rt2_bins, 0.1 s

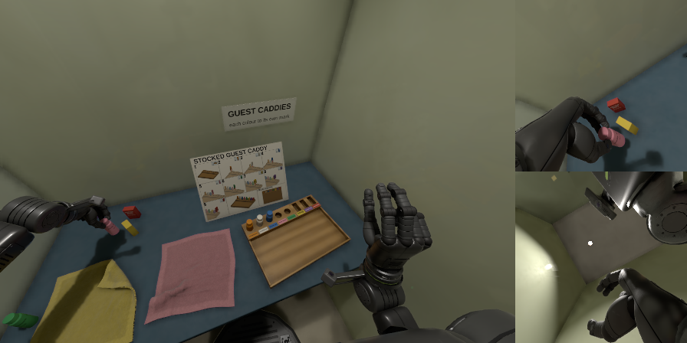R 242 -260 443, 83 -10 55, -52 24 82, 50, tips 15 14 124, 24 79 125, 6 80 125, -10 40 66, -22 39 59. L 467 468 160, 0 1 -100, -96 -27 0, 15, tips 15 -29 125, 25 -60 126, 7 -58 125, -10 -41 57, -22 -41 51. Base. Head -9 43. Camera 71 -10 688, 73 -11 -68, -15 -99 0

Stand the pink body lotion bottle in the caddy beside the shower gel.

0 128 128 128 128 128 128 122 128 128 128 128 128 128 128 128 128 128 128 128 128 128 128 129 110 131 128 128 121 254 128 128 128 128 128 128 128 128 128 128 127 127 128 128 128 128 128 128 128 128
